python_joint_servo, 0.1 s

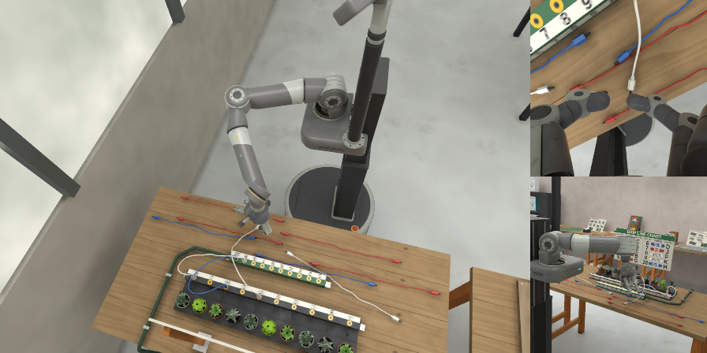R joints -15 85 75 106 108 -85 4, 292 507 113, 8 10 -99, 80 -60 1, 20, tips 0 -23 158, 30 124 157, 0 20 160, -30 124 158. Torso joints 905. Base. Camera -3 1033 1547, 19 -47 -86, -97 -23 -9
arm.servo_j([-0.254, 1.477, 1.301, 1.858, 1.886, -1.481, 0.065])
arm.gripper.move(0.020)
arm.move_thumb(0.000, -0.023, 0.158)
arm.move_index(0.030, 0.124, 0.157)
arm.move_middle(0.000, 0.020, 0.160)
arm.move_ring(-0.030, 0.124, 0.158)
torso.move(0.905)
base.move(0.000, 0.000, 0.000)

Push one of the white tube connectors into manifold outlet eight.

arm.servo_j([-0.274, 1.502, 1.247, 1.768, 1.958, -1.527, -0.001])
arm.move_index(0.030, 0.125, 0.157)
arm.move_ring(-0.030, 0.125, 0.157)
